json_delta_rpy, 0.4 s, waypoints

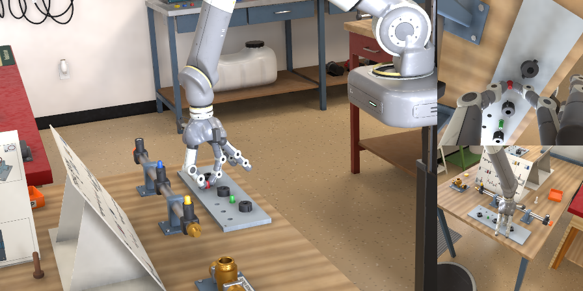R 491 -244 37, 0 0 -100, -89 -46 0, 8, tips 0 -17 176, 30 119 162, 0 14 178, -30 119 162. Base. Camera 786 1535 735, -17 -93 -32, -98 21 -7

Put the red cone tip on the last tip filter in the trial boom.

{"arm": {"position": {"x": 13.8, "y": -17.4, "z": 29.0}, "grip": 0.00, "thumb": {"thumb_x": 0.0, "thumb_y": 4.2, "thumb_z": -1.6}, "index": {"index_x": 0.0, "index_y": -12.9, "index_z": 8.5}, "middle": {"middle_x": 0.0, "middle_y": -8.8, "middle_z": -3.0}, "ring": {"ring_x": 0.0, "ring_y": -9.6, "ring_z": 6.6}}, "base": {"forward": 0.3, "left": 0.0, "turn_left": 0.0}}
